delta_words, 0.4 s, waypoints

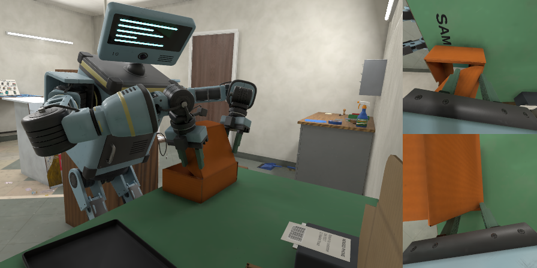R -16 239 735, 21 93 31, 90 -5 -44, 45. L 113 238 923, -21 93 -31, 73 -6 -69, 45. Base. Camera 358, 1 20 98, 100 -4 0

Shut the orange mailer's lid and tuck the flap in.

R left 24 up 1 away 18 ccw 1 close 1 L left 27 away 20 tipaway 0 close 1 B500500500
